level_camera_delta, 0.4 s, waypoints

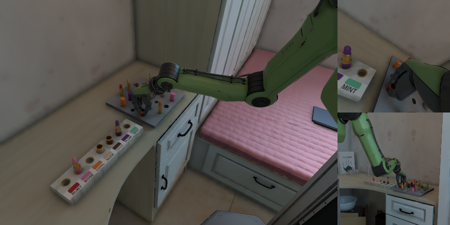R -67 558 627, 0 100 0, -78 0 62, 12, tips 15 33 124, 24 60 125, 6 60 125, -10 40 64. Camera 601, 4 67 74, 100 -6 0

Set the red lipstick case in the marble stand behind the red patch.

R495447492500504500488t500509497i499496499m500494498r500501496
